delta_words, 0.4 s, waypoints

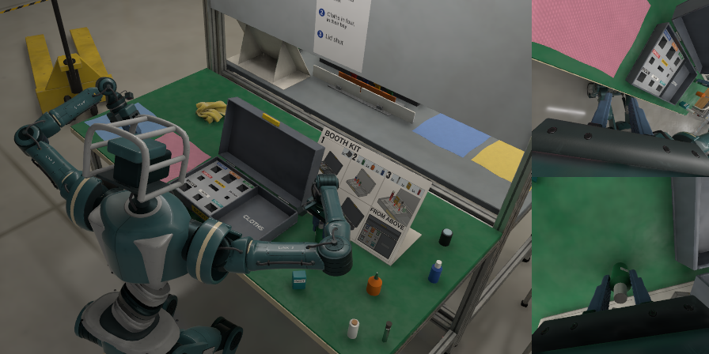R 195 1248 1187, -1 100 0, -67 -1 74, 32. L -449 1101 1498, 42 88 -22, 78 -47 -40, 30. Base. Camera 2094, 1 65 76, 100 -1 0

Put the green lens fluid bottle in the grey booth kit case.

R up 4 tipaway 0 close 5 L tipaway 0 B500500500
